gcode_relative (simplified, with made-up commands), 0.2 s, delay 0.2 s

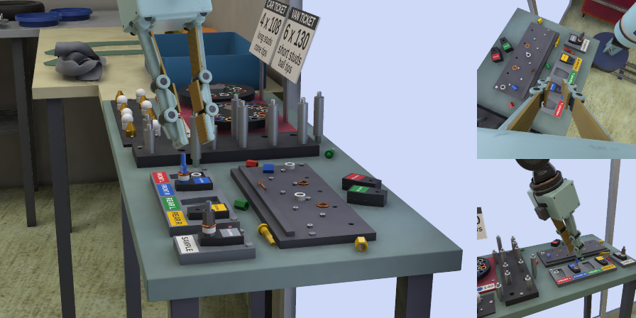R 712 -403 906, -40 -13 -91, -28 96 -2, 29. Camera -410 -229 1208, 93 -20 -29, -21 -98 0

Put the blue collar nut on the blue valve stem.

G91 G1 X18.4 Y-40.4 Z-11.0 A-4.2 B5.0 C18.7 S23.3
